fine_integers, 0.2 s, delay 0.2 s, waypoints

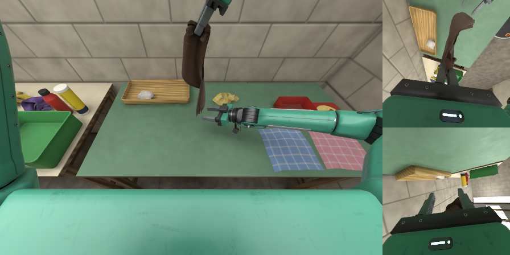R 574 -82 162, 41 84 -36, -90 43 -1, 59. L 580 -23 525, 20 44 -88, -98 2 -21, 7. Base. Head 0 54. Camera 128 -2 661, 58 0 -81, 0 -100 0
57397,-8246,16174,-10767,16940,7300,5897,57998,-2344,52531,-19096,18543,2266,675,0,0,0,22,9486

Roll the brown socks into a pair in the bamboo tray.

57452,-8243,16191,-10718,16956,7424,5897,57597,-2145,52731,-19236,16182,3706,397,-7,56,5,30,9484
